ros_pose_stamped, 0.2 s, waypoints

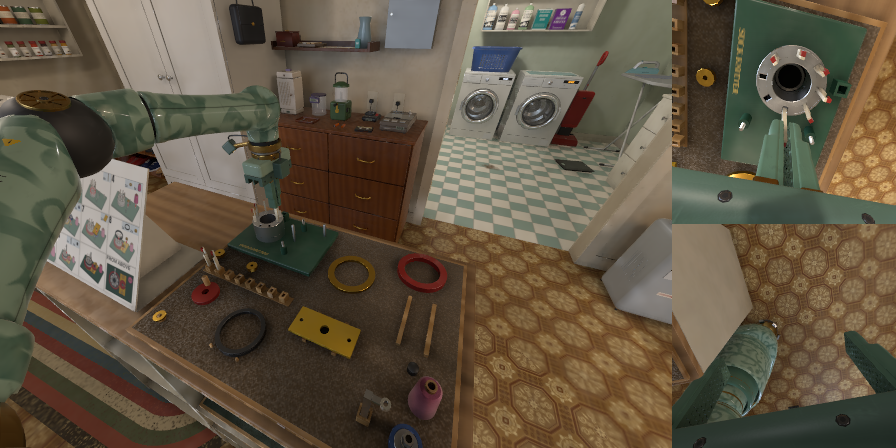R 402 -363 232, -1 0 -100, 0 -100 0, 110. L 615 388 140, 0 0 -100, 100 -1 0, 4. Base. Camera 196 35 471, 73 33 -60, 41 -91 0
right_pose: {position: {x: 0.4018, y: -0.3631, z: 0.2325}, orientation: {x: -1.000, y: 0.001, z: 0.004, w: 0.001}}
right_gripper: {position: 0.1100}
left_pose: {position: {x: 0.6151, y: 0.3884, z: 0.1399}, orientation: {x: -0.712, y: -0.702, z: -0.001, w: 0.000}}
left_gripper: {position: 0.0035}
base: {forward: 0.0000, left: 0.0000, turn_left: 0.000}

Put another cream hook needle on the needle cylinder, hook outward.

right_pose: {position: {x: 0.4018, y: -0.3630, z: 0.2325}, orientation: {x: -1.000, y: 0.001, z: 0.004, w: 0.001}}
left_pose: {position: {x: 0.6150, y: 0.3881, z: 0.1360}, orientation: {x: -0.712, y: -0.702, z: 0.000, w: 0.000}}
left_gripper: {position: 0.0000}
base: {forward: 0.0001, left: -0.0001, turn_left: 0.000}
